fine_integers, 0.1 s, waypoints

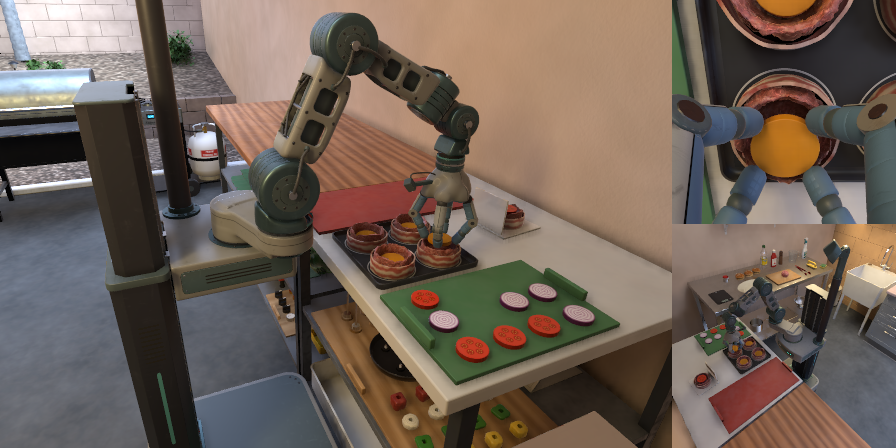R 475 -169 65, 0 0 -100, 70 71 0, 51, tips 0 -34 157, 36 0 157, 0 35 157, -34 0 157. Base. Camera -99 -903 527, 35 83 -44, 92 -39 1
47475,-16916,6500,-11911,-29064,13,5071,0,-3437,15663,3555,0,15709,0,3534,15721,-3422,0,15719,0,0,0

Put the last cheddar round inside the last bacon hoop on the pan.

46811,-17950,7361,-11973,-29044,98,7193,0,-4537,15663,4655,0,15709,0,4634,15721,-4622,0,15719,3,0,-1
